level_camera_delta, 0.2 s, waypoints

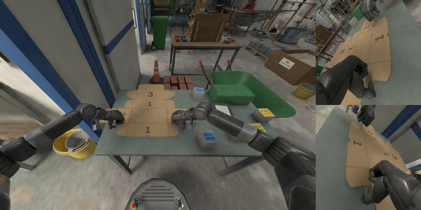R 116 584 364, 0 100 0, -86 0 50, 7, tips 16 17 107, 19 35 72, 6 43 75, -10 40 66, -21 39 60. L -244 584 365, 0 100 0, -87 0 -50, 7, tips 16 -17 107, 19 -35 72, 6 -44 74, -10 -40 66, -21 -39 59. Base. Head 0 45. Camera 600, 0 73 68, 100 0 0

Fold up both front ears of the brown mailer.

R501507501500500500501t500500500i500500500m500500500r500501500l501500500 L502506501500501500501t500500500i500500500m500500501r500500500l500500500 B500500500
